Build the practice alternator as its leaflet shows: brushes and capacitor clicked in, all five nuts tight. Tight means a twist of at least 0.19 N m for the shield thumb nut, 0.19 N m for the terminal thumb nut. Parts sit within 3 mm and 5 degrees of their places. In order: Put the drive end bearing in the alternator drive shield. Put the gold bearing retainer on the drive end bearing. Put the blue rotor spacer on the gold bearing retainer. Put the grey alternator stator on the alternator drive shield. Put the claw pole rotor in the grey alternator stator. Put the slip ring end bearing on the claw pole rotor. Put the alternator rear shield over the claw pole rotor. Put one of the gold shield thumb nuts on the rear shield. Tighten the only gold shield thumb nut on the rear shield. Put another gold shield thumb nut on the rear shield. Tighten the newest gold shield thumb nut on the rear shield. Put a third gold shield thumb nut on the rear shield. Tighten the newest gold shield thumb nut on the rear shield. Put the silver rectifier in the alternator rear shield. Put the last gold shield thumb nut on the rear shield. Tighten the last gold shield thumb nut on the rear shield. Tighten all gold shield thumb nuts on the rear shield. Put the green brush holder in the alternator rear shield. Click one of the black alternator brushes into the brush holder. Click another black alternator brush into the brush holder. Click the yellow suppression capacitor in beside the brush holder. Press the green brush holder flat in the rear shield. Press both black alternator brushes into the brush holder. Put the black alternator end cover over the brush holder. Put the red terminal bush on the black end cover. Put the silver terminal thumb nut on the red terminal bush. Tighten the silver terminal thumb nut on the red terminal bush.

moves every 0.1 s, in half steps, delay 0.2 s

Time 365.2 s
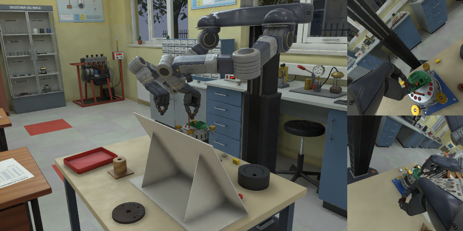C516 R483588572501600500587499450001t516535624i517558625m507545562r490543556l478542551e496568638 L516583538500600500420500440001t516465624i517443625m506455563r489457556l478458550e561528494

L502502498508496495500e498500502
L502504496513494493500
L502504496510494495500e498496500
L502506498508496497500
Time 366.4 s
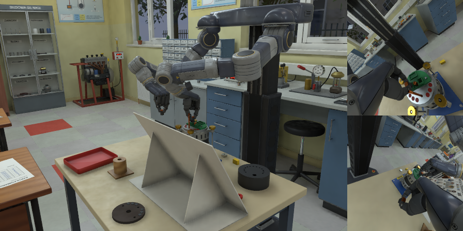C516 R483588572501600500587499450001t516535624i517558625m507545562r490543556l478542551e496568638 L516587538505599509423510437001t517465624i517443625m506455563r489457556l478458550e561530495

L502498500
hold
Lt501485495
hold
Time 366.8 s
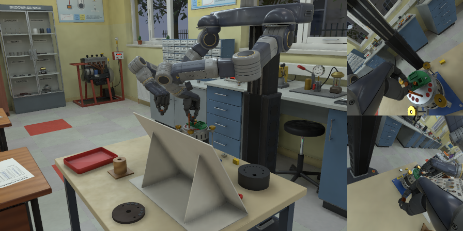C516 R483588572501600500587499450001t516535624i517558625m507545562r490543556l478542551e496568638 L516587538505599509423509437001t518465624i517443625m506455563r489457556l478458550e561530495

hold
hold
L504500500498504500500
L504500500496512502500
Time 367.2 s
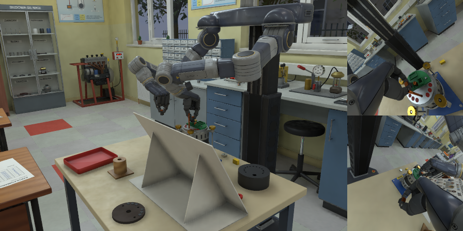C516 R483588572501600500587499450001t516535624i517558625m507545562r490543556l478542551e496568638 L516587538505599509423509437001t517465624i517443625m506455563r489457556l478458550e561530495

L502498500496516504500
L502498502494516503500e485482507
L504500502496514504500e486478505
L504504502e492480501
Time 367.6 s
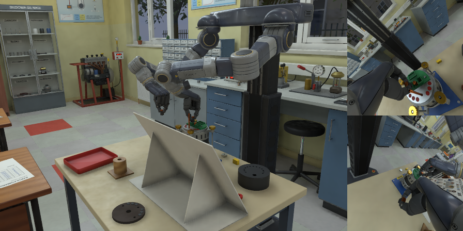C516 R483588572501600500587499450001t516535624i517558625m507545562r490543556l478542551e496568638 L516587537504600506418507443001t517465624i517443625m506455563r489457556l478458550e560529495

L502506500
L502508498498500500500
L502508500
L502508500
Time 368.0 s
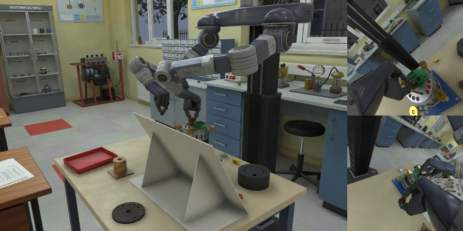C516 R483588572501600500587499450001t516535624i517558625m507545562r490543556l478542551e496568638 L516588537503600504415505447001t517465624i517443625m506455563r489457556l478458550e558525496

L502506500
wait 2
L502500500
hold
L502500500t500485495
hold
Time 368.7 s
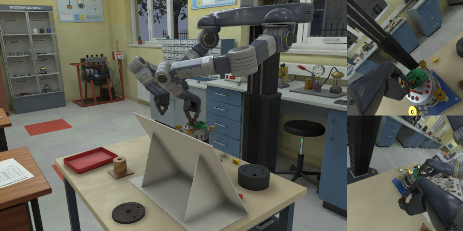C516 R483588572501600500587499450001t516535624i517558625m507545562r490543556l478542551e496568638 L516589538503600504415504447001t517465624i517443625m506455563r489457556l478458550e558526496

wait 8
Lt500488496i501513495
Lt500495499i500505499
Lt500501500i500499500
Lt500502500i501498500
Lt500503500i500497500
Lt500504500i500497500
Lt500502500
Lt500502500i500497500m500500502r500501502l500501501
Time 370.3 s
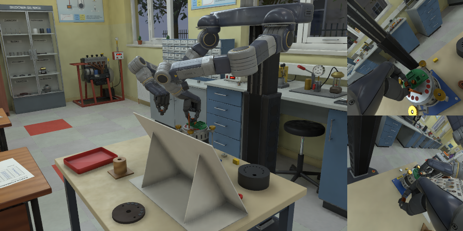C516 R483588572501600500587499450001t516535624i517558625m507545562r490543556l478542551e496568638 L516589537503600504415504447006t517468624i516439626m506455563r489457556l478458550e558526496

Rt504516494 Lt499501500i499498500m500501507r500502506l501502505
Li499498500m500501505r500501505l501501504
L502496500t499501500m500503505r500501503l500500504
L504478500m500501504r501502504l500501504
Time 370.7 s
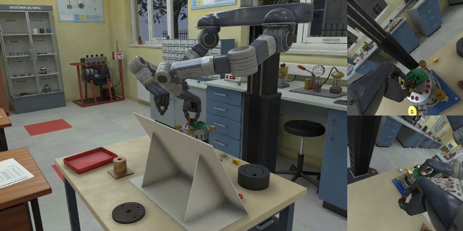C516 R483588572501600500587499450001t517535624i517558625m507545562r490543556l478542551e496568638 L516589537503600504415504447009t516470624i516436626m506456567r490459560l478460554e558526496

L504454500m500501504l501501504
Rt500515494i502483493 L510432497500492500500e510452483
L518424496500484500500m500499502r500500502e518440475
L533446491500470500500l500500501e547464462
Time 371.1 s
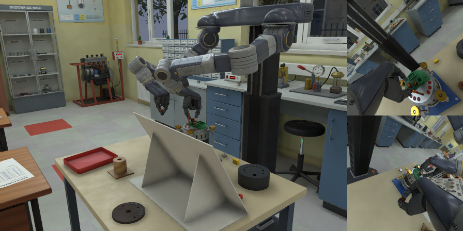C516 R483588572501600500587499450001t519536624i517558625m507545562r490543556l478542551e496568638 L516582537503600504415504447009t516471624i516435626m506458572r491461564l479461558e559521494

R504496500 L547480486498456500500t499504500i499497500r500499501e570492454
R506482497500498500500e484488499 L560516481498442498500t499509500i499491500m500499501e595516450
R511466489500492500500e470470499 L568538478498432498500e617528452
R526468476500480500500e461460491 L572550478498428500500e632532461
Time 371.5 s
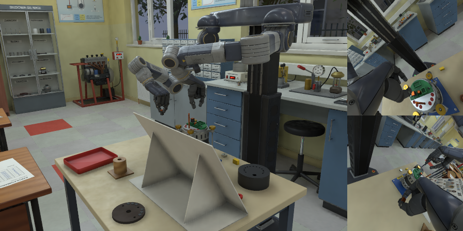C516 R483588572501600500587499450001t518535624i516557625m507545562r490543556l478542551e496568638 L523573535502600503429503430011t515472624i515434626m506457573r490460566l479461559e568516487

R542478459500468500500e456454478 L572554478498428500500e641530474
R557482443500456500500e450440457 L572552480498428500500e646528489
R566482431500446500500t499516495e448426433 L572552480498428500500e648524505
R573482426500442500500e455416414 L572554478498428502500e649518523
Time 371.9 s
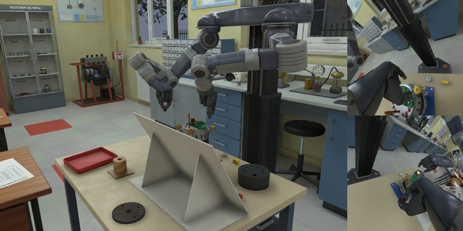C516 R489581565501600500594499467001t518535624i516557625m507545562r490543556l478542551e486557634 L539585530501600502481502402023t514480624i515426626m506456574r491460566l479461560e604523478

R575482426500442498500e473410397 L570556478498428502500e645518537
R573482426500442498500e496418385 L564570483500436502500e622526549
R573482426498440498500e525436376 L553586487500448500500e592534548
R568484430498444498500e543446379 L535596491498466500500e551544539
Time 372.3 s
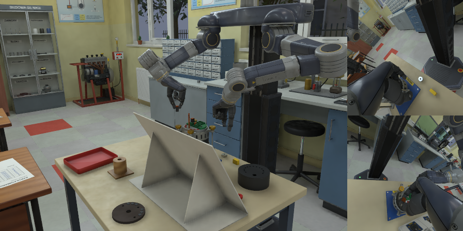C516 R505577549501600502599499510001t516535624i516557625m507545562r490543556l478542551e480539612 L554598525500600501534501406024t514480624i515426626m506456574r491460566l479461560e635528485

R562488437498450500500e551446394 L518596496498480500500e518548528
R546506454498462500500e551464420 L506580501e501544516
R533526471500472500500 L502556502e491532509
R517540485500484500500 L500528504e494516503
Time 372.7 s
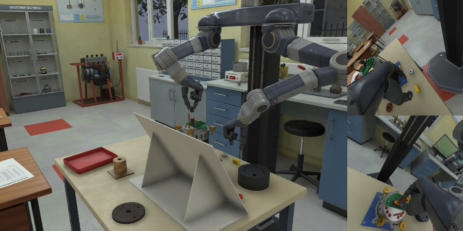C516 R517575535501600502589498545001t516535624i516557625m507545562r490543556l478542551e487530593 L561616523500600501554501416024t514480624i515426626m506456574r491460566l479461560e642535491

R506542497 L500508504e498504500
R502526502
R500508504
hold
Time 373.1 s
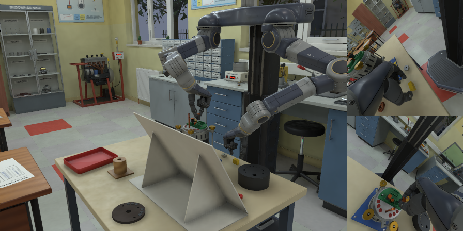C516 R522582530501600502582498557001t516535624i516557625m507545562r490543556l478542551e494530585 L561624523500600501555501416024t514480624i515426626m506456574r491460566l479461560e641540493

hold
hold
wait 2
R499500506
L500498502
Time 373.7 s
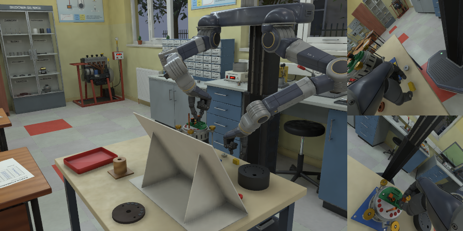C516 R522583530501600502582498557001t516535624i516557625m507545562r490543556l478542551e494530585 L561624523500600501555501416024t514480624i515426626m506456574r491460566l479461560e641539492

hold
hold
hold
R502502504498496500500
R500506504498492500500
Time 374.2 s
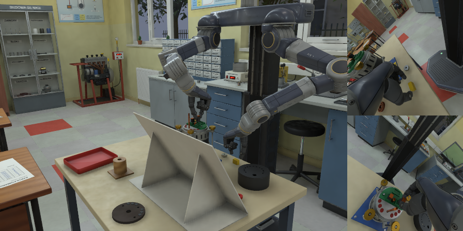C516 R522584530501600502582498557001t516535624i516557625m507545562r490543556l478542551e494530586 L561624523500600501555501416024t514480624i515426626m506456574r491460566l479461560e641539492

R500510504498494502500
R502510502
R502508502
R500508504
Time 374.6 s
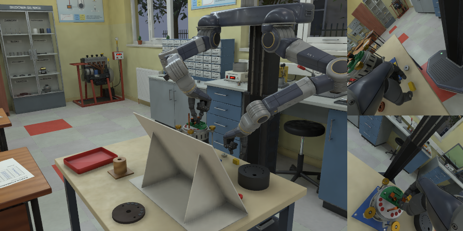C516 R522586530500600501580499560001t516535624i516557625m507545562r490543556l478542551e494531585 L561624523500600501555501416024t514480624i515426626m506456574r491460566l479461560e641539492

R500508504
R500510504
R502510504
R502508502
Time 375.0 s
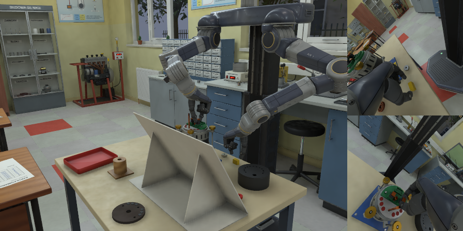C516 R522588530500600501580499560001t516535624i516557625m507545562r490543556l478542551e495532585 L561624523500600501555501416024t514480624i515426626m506456574r491460566l479461560e641539492

R500506502
hold
hold
R500500502
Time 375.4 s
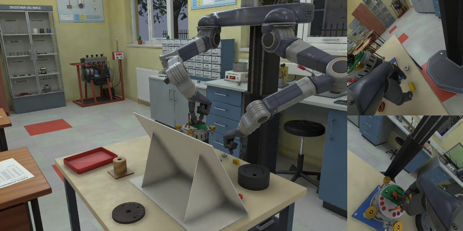C516 R522589530500600501580499560001t516535624i516557625m507545562r490543556l478542551e495532585 L561624523500600500555500416024t514480624i515426626m506456574r491460566l479461560e641539492

hold
hold
hold
R500498502
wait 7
Rt500514496i503485495 L500514504
R500496504t500506498i501494498 L500530504498500500500
R502478504t500499500i500501500 L500532504
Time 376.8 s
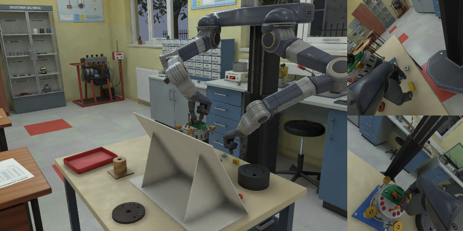C516 R522588530500600501580499560001t516535624i516557625m507545562r490543556l478542551e495532585 L561624523500600500555501416024t514480624i515426626m506456574r491460566l479461560e641539492

R500454504t500498500i499501500 L500522504t500496500i500505500
R497430510500506500500t500497500i499502500 L500510504t501489500i501512500
R492418519500516500500t500496500i499503500e468470521 Lt501495500i501506499
R483430535500530500500i500504500m500500502r500499502l500500501e450472544 L500496502t500499500i500503499
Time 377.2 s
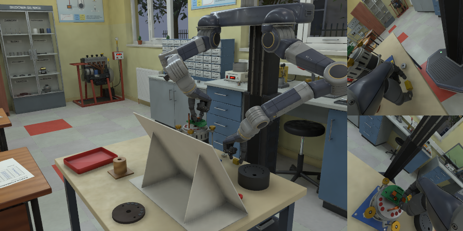C516 R521582530500600501580500559005t516533624i516560626m507545562r490543556l478542551e493530586 L560630523500600500555500416020t515478624i515429626m506456574r491460566l479461560e640543494

R474452548500544500500m500499505r500499504l501498503e440486569 L500492504t500498499i500504499
R465480559500556498500t500491500i500511500m500499508r500498507l501498505e437510597 L500486504t501491498i501511498m500500498r499500498l500500498
R460502567500564498500t499486500i499514500m500499504r500499506l500499503e444526616 L500478502t501485496i502516496m500500497r500500497
R460512571500568498500m500500502l500500502 L502462502t501484496i502517495m500500497r500500497l501500497
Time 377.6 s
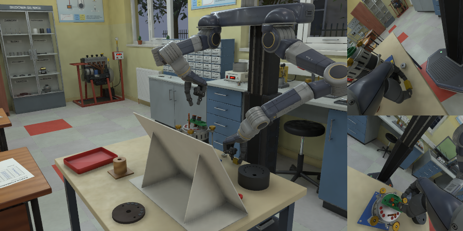C516 R517569538500600500593500536010t516529624i516564626m507544566r490541559l478540553e480527602 L560629523500600500555500416013t515473624i515435625m506456574r491460566l479461560e640543493

R462512571500568500500m500500505r500500502l500500502 L502446502t501483496m500500497r500500497
R462512571500568500500i500502500r500500502 L502424502m500500497r500500497l501499497e511456487
R462514571500568500500r500500502 L500404502m500500497r500500497e510444483
R460514571500568500500r500500502l501500502 L494396505m500500497r500500497l500500498e504444482
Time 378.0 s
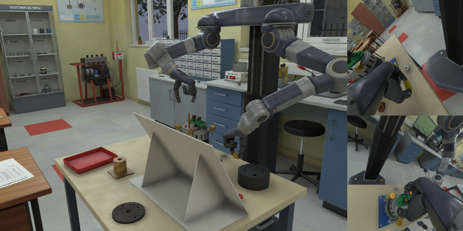C516 R508571552500600500599500486029t515516624i515577626m507544572r490540564l478540557e474535630 L560620523500600500555500416011t515472624i515437625m507456570r490460562l479461556e642536492

R458514571502568500500 L485398511m500500497r500499497l500500498e496450482
R458512571500568500500 L466406517500498500500e474460476
R460514571500568500500 L446416523m500500497l500499498e449468465
R462514567500566500500 L427434532502496500500m500500497r499499499e421478459
